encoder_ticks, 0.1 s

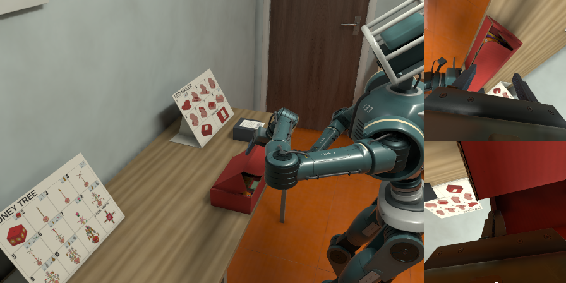R joints 35 35 -82 108 -49 -74 99, 505 -114 910, 100 -1 -7, 1 100 0, 2. L joints 90 39 -91 122 63 -75 14, 457 72 1021, 46 -19 -87, 86 35 38, 80. Torso joints 430. Base. Camera 137 1234 1763, 35 -80 -49, -92 -38 -3
2442,2445,1117,3275,1494,1208,3170,2,3069,2490,1018,3433,2764,1193,2212,80,430,0,0,2048

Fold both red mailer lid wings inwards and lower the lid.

2441,2445,1118,3273,1492,1208,3173,0,3114,2385,1021,3312,2904,1127,2065,80,430,0,0,2048
